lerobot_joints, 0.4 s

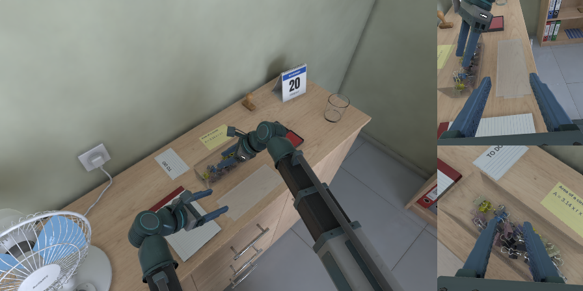R joints 20 86 86 32 -69 120, 710 -291 55, 51 33 -79, 55 -83 1, 40. L joints -13 57 80 58 -79 97, 576 -152 121, 0 -86 -52, -100 0 0, 60. Torso joints 556. Camera 275 67 858, 48 -38 -79, -64 -77 -2
{"right_j1.pos": 20.4, "right_j2.pos": 86.4, "right_j3.pos": 86.4, "right_j4.pos": 31.7, "right_j5.pos": -68.7, "right_j6.pos": 119.7, "right_grip.pos": 50, "left_j1.pos": -12.6, "left_j2.pos": 56.7, "left_j3.pos": 80.0, "left_j4.pos": 58.2, "left_j5.pos": -79.0, "left_j6.pos": 96.6, "left_grip.pos": 75, "t1.pos": 555.8}

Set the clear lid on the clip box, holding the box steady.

{"right_j1.pos": 22.9, "right_j2.pos": 88.5, "right_j3.pos": 88.4, "right_j4.pos": 37.0, "right_j5.pos": -70.1, "right_j6.pos": 112.6, "right_grip.pos": 50, "left_j1.pos": -12.6, "left_j2.pos": 56.6, "left_j3.pos": 79.9, "left_j4.pos": 58.2, "left_j5.pos": -79.0, "left_j6.pos": 96.6, "left_grip.pos": 75, "t1.pos": 555.8}
